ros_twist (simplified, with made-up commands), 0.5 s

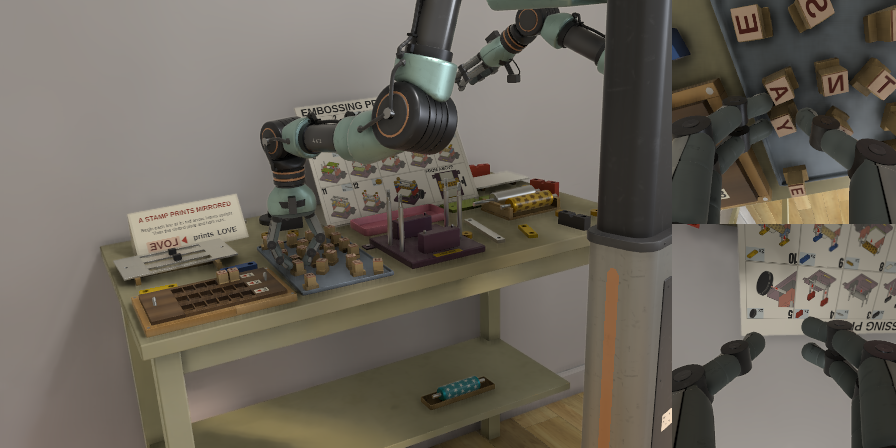R 454 -242 298, 82 -1 -58, 2 100 1, 29, tips 0 -24 146, 12 22 147, -12 22 147. L 394 341 33, 0 0 -100, -56 -83 0, 18, tips 0 18 146, 12 -17 147, -12 -17 147. Base. Camera -606 1045 479, 74 -60 -30, -64 -76 -7

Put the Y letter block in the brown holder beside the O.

right_twist: {linear: {x: 0.000, y: 0.000, z: 0.000}, angular: {x: 0.00, y: 0.00, z: 0.00}}
right_gripper: {position: 0.029}
right_thumb: {thumb_x: 0.000, thumb_y: 0.000, thumb_z: 0.000}
right_index: {index_x: 0.000, index_y: 0.000, index_z: 0.000}
right_middle: {middle_x: 0.000, middle_y: 0.000, middle_z: 0.000}
left_twist: {linear: {x: -0.001, y: 0.001, z: 0.023}, angular: {x: 0.01, y: -0.01, z: 0.01}}
left_gripper: {position: 0.000}
left_thumb: {thumb_x: 0.000, thumb_y: -0.013, thumb_z: -0.004}
left_index: {index_x: 0.000, index_y: 0.010, index_z: -0.003}
left_middle: {middle_x: 0.000, middle_y: 0.011, middle_z: -0.004}
cmd_vel: {linear: {x: 0.000, y: 0.000}, angular: {z: 0.000}}
